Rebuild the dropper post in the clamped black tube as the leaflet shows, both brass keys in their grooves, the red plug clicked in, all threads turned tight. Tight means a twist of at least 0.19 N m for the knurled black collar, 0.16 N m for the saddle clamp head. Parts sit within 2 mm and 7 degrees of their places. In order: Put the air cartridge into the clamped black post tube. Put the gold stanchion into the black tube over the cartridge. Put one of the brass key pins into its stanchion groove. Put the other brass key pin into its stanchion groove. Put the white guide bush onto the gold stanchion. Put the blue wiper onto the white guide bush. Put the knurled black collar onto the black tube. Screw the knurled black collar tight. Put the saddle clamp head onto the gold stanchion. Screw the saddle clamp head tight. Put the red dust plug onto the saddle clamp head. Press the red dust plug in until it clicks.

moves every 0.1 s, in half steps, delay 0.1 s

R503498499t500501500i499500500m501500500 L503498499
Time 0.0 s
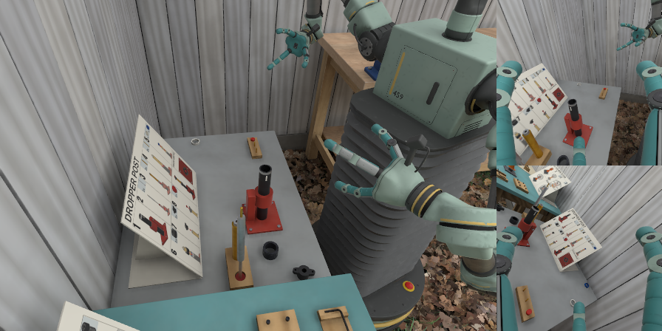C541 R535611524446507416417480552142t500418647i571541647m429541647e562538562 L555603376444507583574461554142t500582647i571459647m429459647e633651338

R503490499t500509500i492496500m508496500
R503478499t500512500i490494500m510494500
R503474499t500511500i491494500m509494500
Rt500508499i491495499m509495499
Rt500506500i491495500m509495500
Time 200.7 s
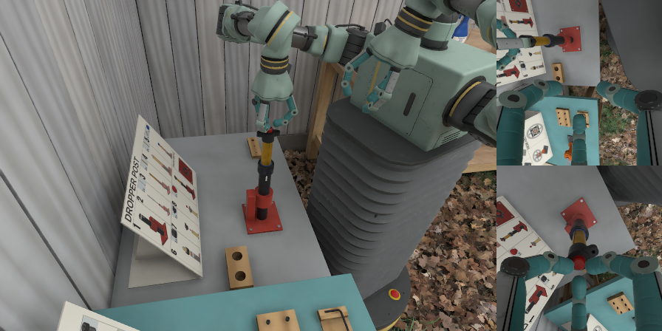C541 R515612413500600500557500418015t500485633i514508632m487507633e493571477 L563584401471596503580523555050t500533646i529484647m471483646e593535331

Rt500504500i496497500m505497500
Rt500505500i496498500m505497500
Rt500505500i495498500m505497500
Rt500505500i495498500
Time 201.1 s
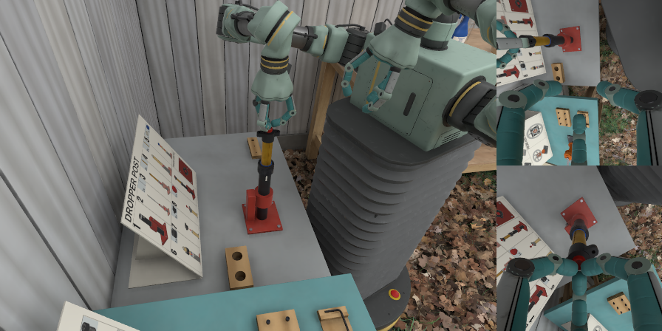C541 R515612413500600500557500418003t500490633i509505633m492504633e493571477 L563584401471596503580523555050t500533646i529484647m471483646e593535331

Rt500504500i495497500m503498499
R502502501t500503498i497498498m504497497
R502508501t500504497i496497496m506496496
R502510501
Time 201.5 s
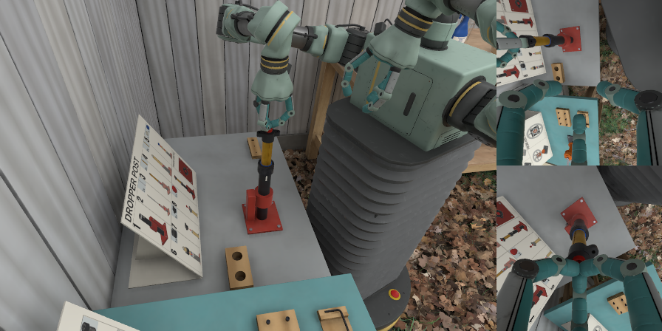C541 R515612413500600500557500418000t500493634i507504634m494504635e493571477 L563584401471596503580523555050t500533646i529484647m471483646e593535331

R502508501
Ri496498497
hold
hold
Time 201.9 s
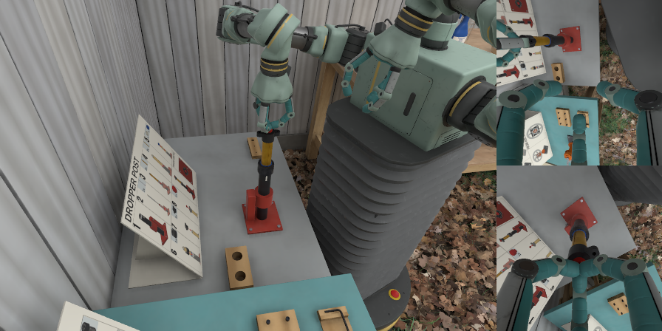C541 R515613413500600500557500418000t500493633i507504633m494504634e493572477 L563584401471596503580523555050t500533646i529484647m471483646e593535331

R502506501m505497497
R502512501t500503498
R502518501t500506496i493496495m508495494
R502520501t500511492i486492488m515491487
Rt500516487i480489481m521487480
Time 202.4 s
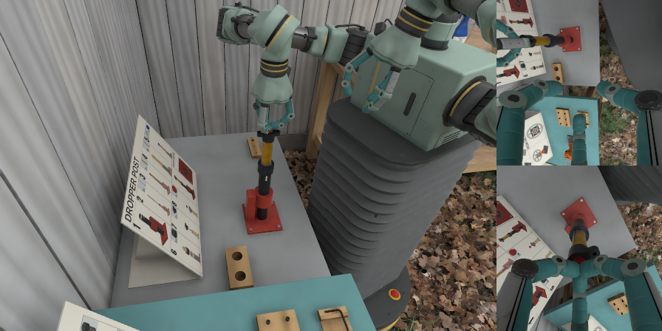C541 R515613413500600500557500418000t500493633i507504633m495504633e493572477 L563584401471596503580523555050t500533646i529484647m471483646e593535331

Rt500516488i480489482
R501512503t500515489
R501506503
R501500503
R501496503
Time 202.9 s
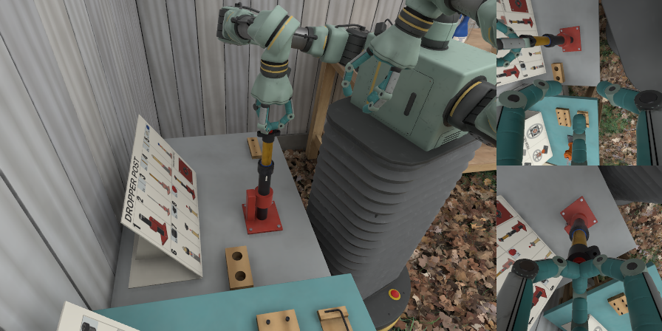C541 R515614413500600500557500418000t500494632i506503631m495504632e493572477 L563584401471596503580523555050t500533646i529484647m471483646e593536331

hold
R503496502
hold
Rt500515488
hold
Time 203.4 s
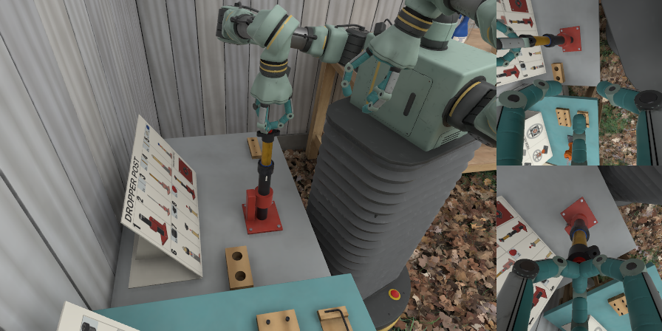C541 R515613413500600500557500418000t500494632i506503632m495503633e493572477 L563584400471596503580523555050t500533646i529484647m471483646e593535331

hold
R502480501t500512492i484491486m517490485
R502460504t500495503i499500500m500499499
R500432524498498503500t500478509i520513508m478512508
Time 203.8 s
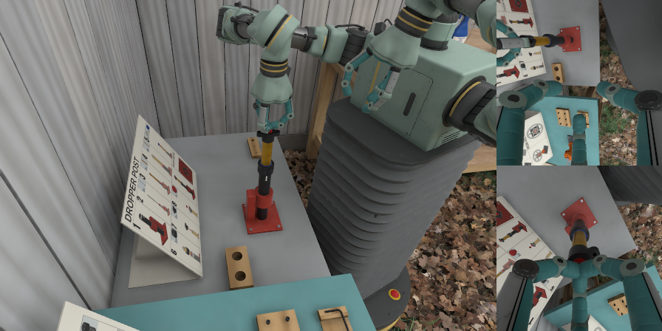C541 R515613413500600500557500418000t500494632i506503632m495503633e493572477 L563584401471596503580523555050t500533646i529484647m471483646e593535331

R501416552497498508500t500468509i527516509m474515509
R500424597494496515500t500473506i526515507m474516507
R500444633493496522500t500484502i515508503
R500464657490496525500t500495500i506503501m493504500
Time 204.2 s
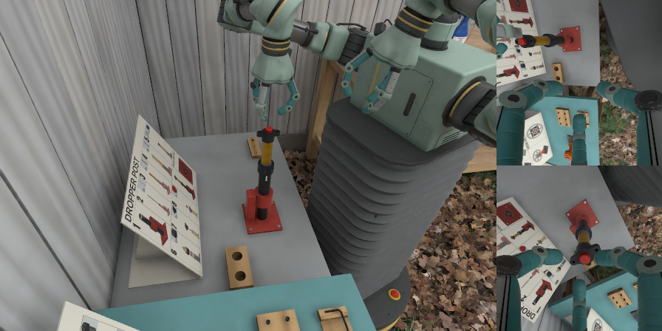C541 R515602419496600499558501419050t500466642i529517641m472516642e495564483 L563584400471596503580523555050t500533646i529484647m471483646e593535331

R498472663491496528500t500498500
R498476656492496526500t500501499
R498478641493496524500t500499500
R500482614495498518500
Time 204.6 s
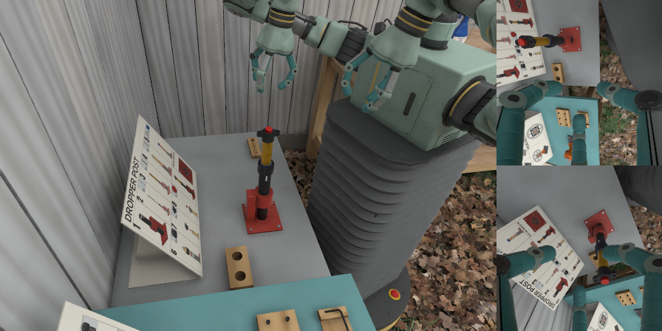C541 R514597444482598493560505420063t500460642i534520642m466520642e499561509 L563584401471596503580523555050t500533646i529484647m471483646e593535331

R502486583497498515500t500499500
R504492548
hold
hold
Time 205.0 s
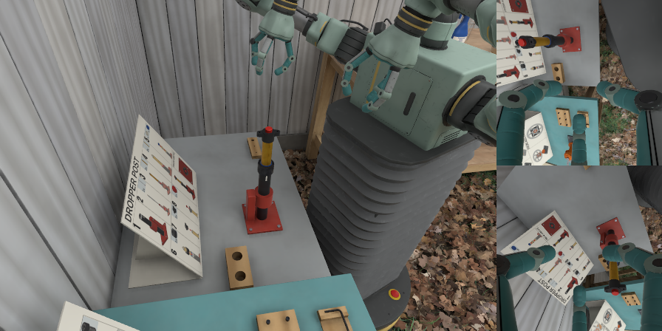C541 R513595460473596490560508421064t500460642i534520642m466520642e505562527 L563584401471596503580523555050t500533646i529484647m471483646e593536331

hold
hold
hold
hold
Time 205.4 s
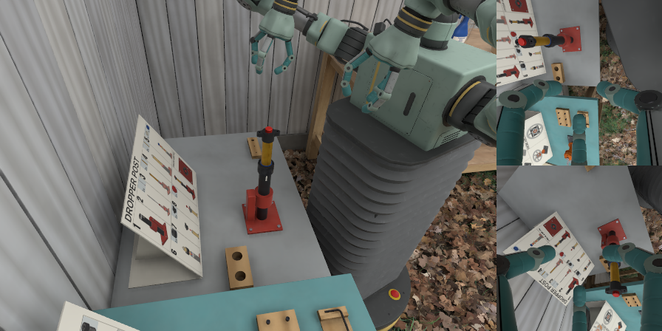C541 R513595461473596490560509421064t500460642i534520642m466520642e506562528 L563584401471596503580523555050t500533646i529484647m471483646e593536331

hold
R504496498
hold
hold
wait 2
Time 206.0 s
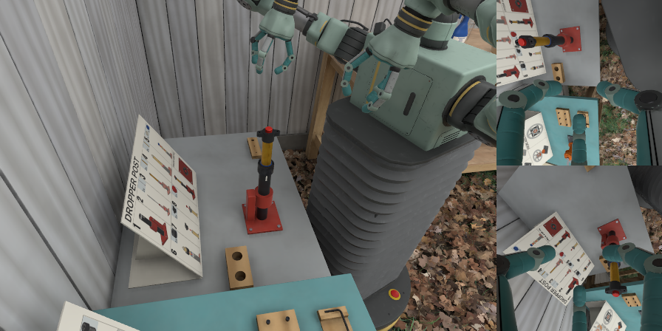C541 R513595461473596490560509421064t500460642i534520642m466520642e506562527 L563584401471596503580523555050t500533646i529484647m471483646e593535331

hold
hold
hold
hold
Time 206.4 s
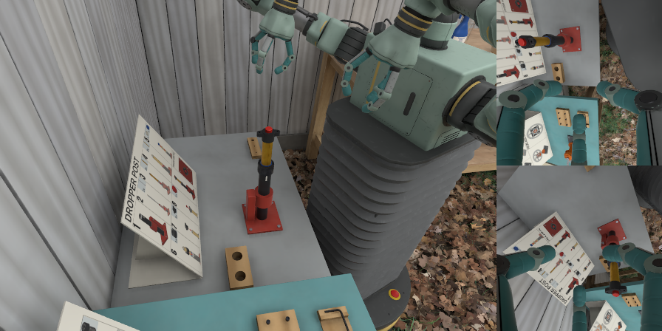C541 R513595461473596490560509421064t500460642i534520642m466520642e506562527 L563584401471596503580523555050t500533646i529484647m471483646e593535331

hold
hold
hold
hold
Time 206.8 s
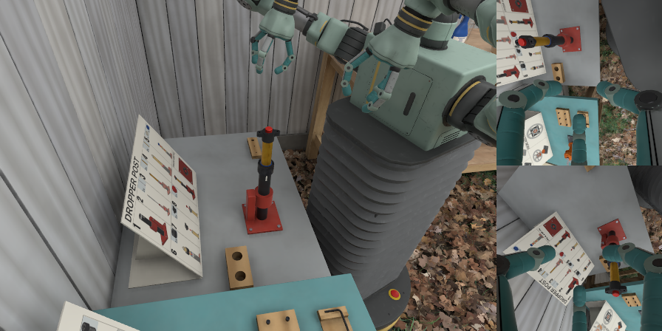C541 R513595461473596490560509421064t500460642i534520642m466520642e506562527 L563584401471596503580523555050t500533646i529484647m471483646e593535331

done
